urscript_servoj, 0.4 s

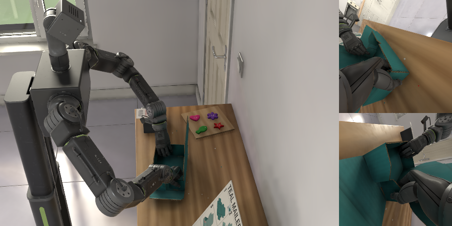R joints 48 50 -90 105 40 -23 -24, 454 -112 36, 47 -2 -88, 5 100 1, 0, tips 11 35 104, 14 45 105, 5 38 52, -9 36 47, -18 35 43. L joints 42 45 -80 106 56 -48 -41, 411 107 21, 28 17 -95, 9 97 21, 4, tips 15 -35 104, 23 -51 105, 3 -52 103, -10 -52 101, -23 -50 92. Torso joints 889. Base. Camera 363 -1424 1397, 4 80 -60, 100 -6 -2
servoj([0.8426, 0.8771, -1.5699, 1.8373, 0.7056, -0.3979, -0.4226]) # right
rq_move(255) # right
set_thumb([0.011, 0.035, 0.104]) # right
set_index([0.014, 0.045, 0.105]) # right
set_middle([0.005, 0.038, 0.052]) # right
set_ring([-0.009, 0.036, 0.047]) # right
set_little([-0.018, 0.035, 0.043]) # right
servoj([0.7377, 0.7854, -1.3893, 1.8472, 0.9709, -0.8384, -0.7240]) # left
rq_move(243) # left
set_thumb([0.015, -0.035, 0.104]) # left
set_index([0.023, -0.051, 0.105]) # left
set_middle([0.003, -0.052, 0.103]) # left
set_ring([-0.010, -0.052, 0.101]) # left
set_little([-0.023, -0.050, 0.092]) # left
set_torso([0.889])
set_base([0.000, 0.000, 0.0000])

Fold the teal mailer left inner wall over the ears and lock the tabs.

servoj([0.9759, 0.8442, -1.7135, 1.7683, 0.8753, -0.3214, -0.5393]) # right
set_thumb([0.019, 0.070, 0.081]) # right
set_index([0.021, 0.012, 0.082]) # right
set_middle([0.005, 0.038, 0.053]) # right
set_ring([-0.009, 0.037, 0.047]) # right
servoj([0.7394, 0.7833, -1.3902, 1.8446, 0.9745, -0.8411, -0.7255]) # left
rq_move(255) # left
set_thumb([0.020, -0.068, 0.083]) # left
set_index([0.016, -0.032, 0.096]) # left
set_middle([0.004, -0.047, 0.101]) # left
set_ring([-0.010, -0.051, 0.101]) # left
set_torso([0.888])
set_base([0.000, 0.000, 0.0002])
